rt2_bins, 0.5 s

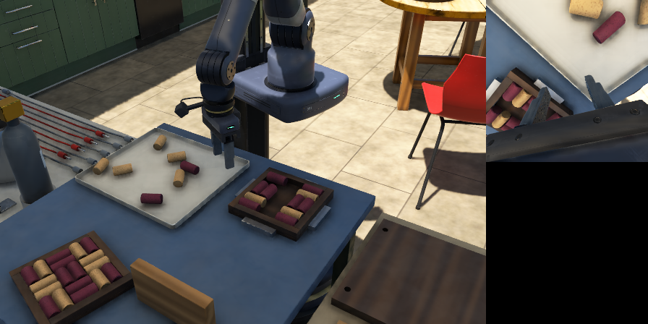R 257 -415 83, 1 1 -100, -98 22 -1, 58. Base. Camera 1018 -954 692, -65 51 -56, 63 77 -3

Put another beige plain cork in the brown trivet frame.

0 74 71 117 128 127 54 120 128 128 128
